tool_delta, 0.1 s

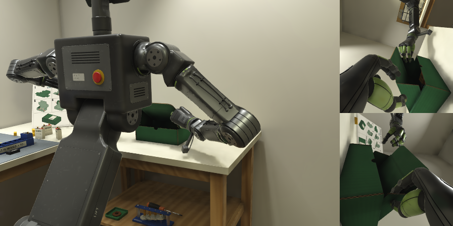R 34 278 1295, 4 25 97, -82 -55 17, 0, tips 13 38 123, 23 48 124, 6 57 125, -10 43 56, -22 42 51. L -213 231 1380, 73 66 20, -61 48 63, 40, tips 15 -19 124, 24 -74 125, 7 -74 125, -10 -40 66, -21 -39 60. Base. Camera 1184, 0 18 98, 100 3 0

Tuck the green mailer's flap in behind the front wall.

R501498501500500500500t509514496i497488494m500494497r500500500l500500500 L489499486499518494499t500500500i499500500m500500500r500500500l500500499 B500500500
